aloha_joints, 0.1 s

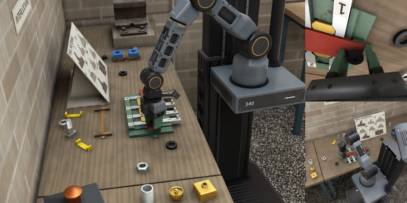R joints 81 41 110 0 29 166, 129 -421 53, 0 0 -100, 92 39 0, 41. Torso joints 541. Base. Camera 1400 -678 874, -85 17 -49, 22 97 -4
[1.408, 0.715, 1.921, -0.003, 0.507, 2.903, 0.43, 0.541, 0.000, 0.000, 0.000]

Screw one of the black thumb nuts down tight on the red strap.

[1.407, 0.715, 1.920, -0.004, 0.507, 2.878, 0.43, 0.541, 0.000, 0.000, 0.000]
